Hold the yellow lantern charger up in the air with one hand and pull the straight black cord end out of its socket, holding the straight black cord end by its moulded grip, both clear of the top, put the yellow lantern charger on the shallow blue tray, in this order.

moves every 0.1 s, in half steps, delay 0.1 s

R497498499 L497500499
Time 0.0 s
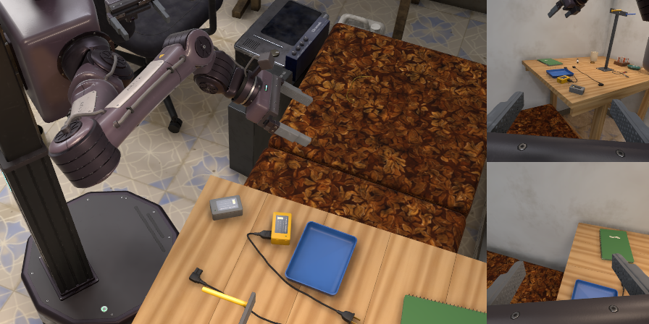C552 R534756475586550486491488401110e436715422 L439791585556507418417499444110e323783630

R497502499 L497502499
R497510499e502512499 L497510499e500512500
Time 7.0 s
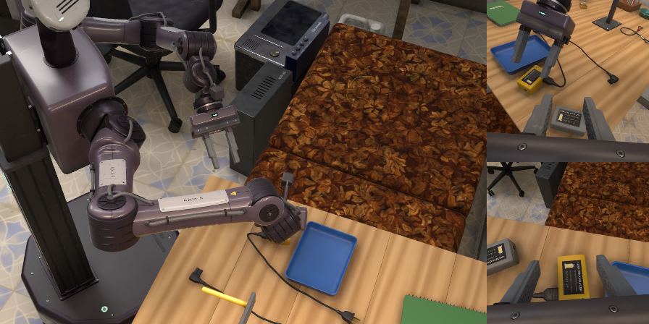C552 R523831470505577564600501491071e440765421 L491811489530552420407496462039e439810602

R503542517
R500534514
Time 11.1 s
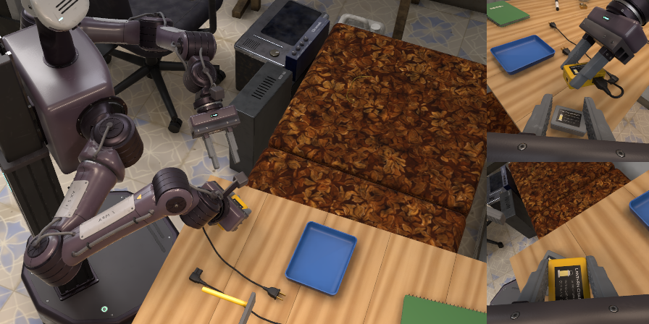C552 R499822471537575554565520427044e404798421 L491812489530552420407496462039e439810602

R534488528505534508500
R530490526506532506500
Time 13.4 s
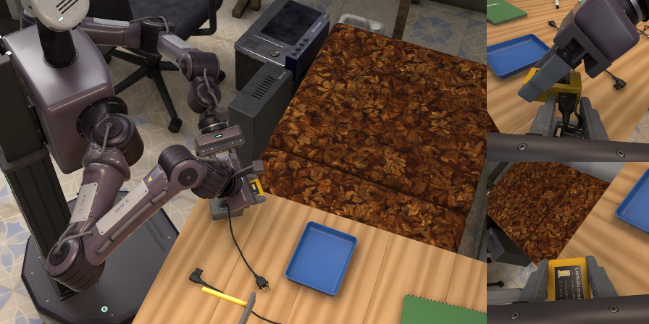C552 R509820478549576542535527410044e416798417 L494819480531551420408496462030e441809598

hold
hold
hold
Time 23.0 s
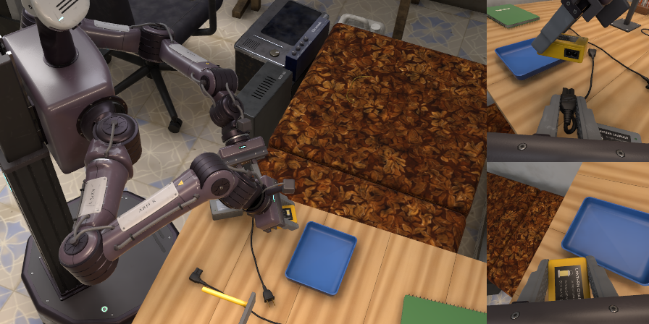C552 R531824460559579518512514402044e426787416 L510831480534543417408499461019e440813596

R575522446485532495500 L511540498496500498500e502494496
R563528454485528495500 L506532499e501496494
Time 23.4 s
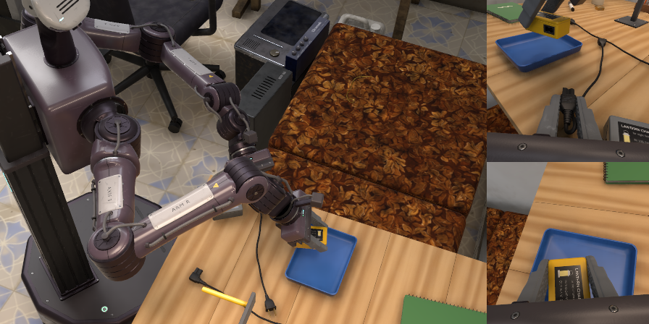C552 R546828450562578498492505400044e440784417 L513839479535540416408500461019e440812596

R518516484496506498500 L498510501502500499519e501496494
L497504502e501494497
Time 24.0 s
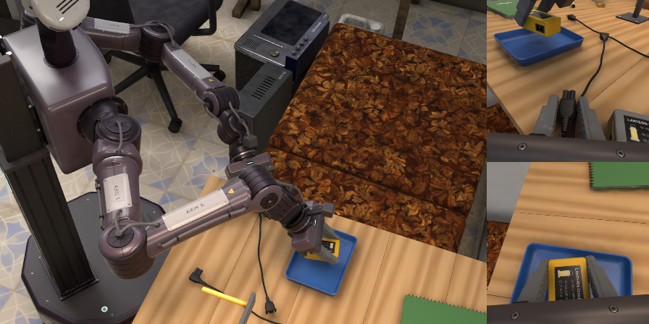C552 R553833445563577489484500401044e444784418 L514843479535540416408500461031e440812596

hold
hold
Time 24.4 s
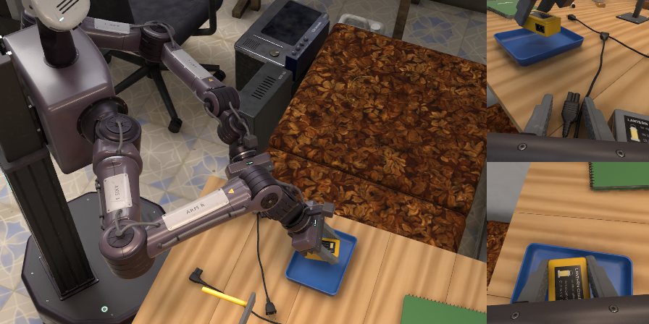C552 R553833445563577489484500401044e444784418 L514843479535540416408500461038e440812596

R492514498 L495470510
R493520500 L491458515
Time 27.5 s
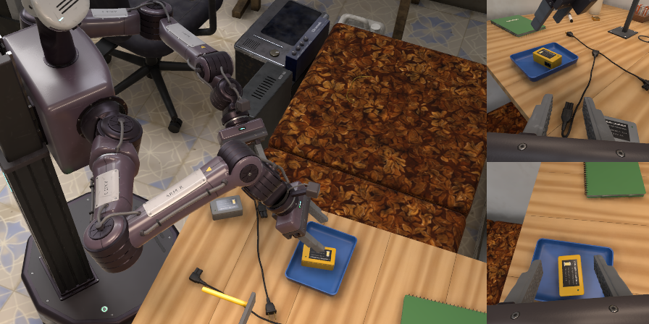C552 R544817446563577489484500401064e438778418 L509823490535540416408500461038e439804608

R498498501
hold
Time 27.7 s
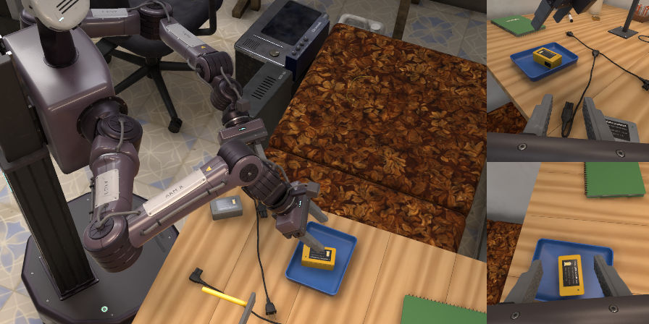C552 R544817446563577489484500401064e438778418 L509823490535540416408500461038e439804608

hold
hold
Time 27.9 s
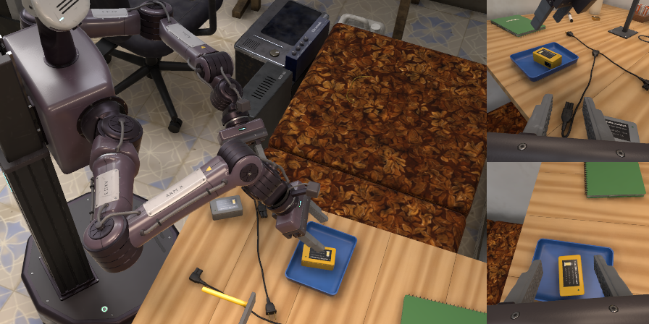C552 R544817446563577489484500401064e438778418 L509823490535540416408500461038e439804608

hold
hold
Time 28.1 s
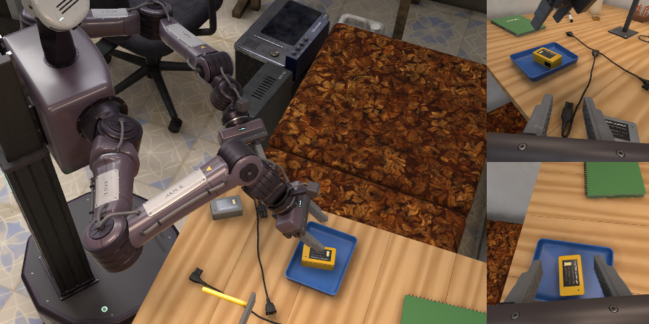C552 R544817446563577489484500401064e438778418 L509823490535540416408500461038e439804608

hold
hold
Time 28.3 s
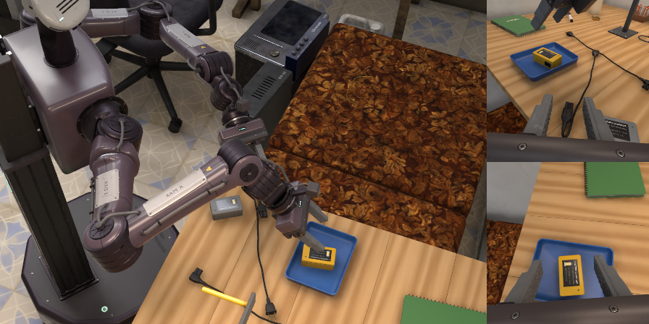C552 R544817446563577489484500401064e438778418 L509823490535540416408500461038e439804608

done
